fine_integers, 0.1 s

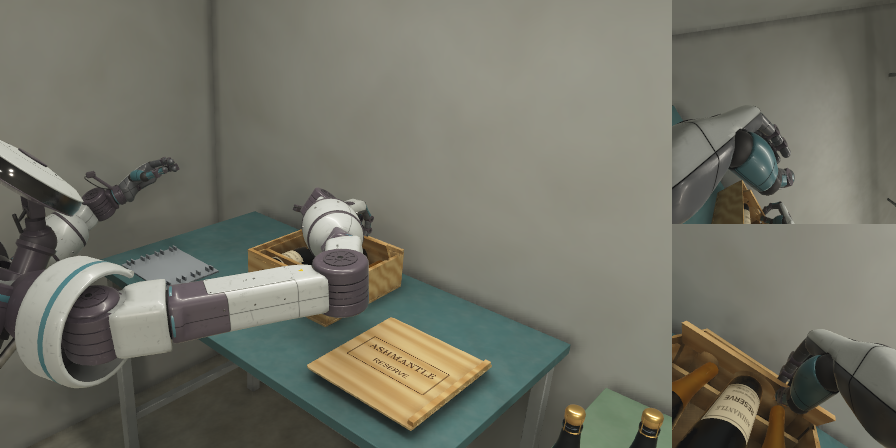R 998 -374 163, 42 -14 -90, 87 -23 44, 2, tips 21 46 153, 29 69 154, 6 69 154. L 861 221 311, -4 -92 38, -98 -3 -18, 20, tips 21 -38 153, 30 -78 155, 6 -78 154. Base. Camera -660 -1019 930, 85 37 -38, 41 -91 4
99762,-37417,16304,21795,16622,3576,241,2124,4620,15300,2907,6926,15397,562,6877,15417,86071,22107,31123,8131,-10399,15032,2000,2121,-3785,15343,3015,-7846,15460,559,-7803,15418,0,0,0

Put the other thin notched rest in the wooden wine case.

99816,-37271,15947,21792,16619,3581,0,2155,6420,14692,2894,5827,14961,618,6176,15077,86064,22114,31129,8129,-10398,15033,1993,2118,-3796,15343,3018,-7843,15457,562,-7747,15420,13,6,0
